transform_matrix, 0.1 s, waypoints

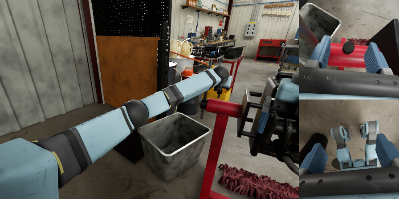R 512 -3 1033, 0 0 -100, 0 -100 0, 94. L 954 259 962, 85 13 -52, 16 -99 1, 66. Camera 139 59 1221, 70 58 -41, 64 -77 0
right matrix: 1.000 0.000 -0.001 0.512 0.000 -1.000 0.001 -0.003 -0.001 -0.001 -1.000 1.033; gripper: 0.094
left matrix: 0.509 0.160 0.846 0.954 0.090 -0.987 0.133 0.259 0.856 0.009 -0.517 0.962; gripper: 0.066

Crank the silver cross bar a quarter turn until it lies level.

right matrix: 1.000 0.000 0.000 0.511 0.000 -1.000 0.000 -0.003 0.000 0.000 -1.000 1.033
left matrix: 0.462 -0.028 0.886 0.925 0.015 -0.999 -0.040 0.268 0.887 0.032 -0.461 0.999
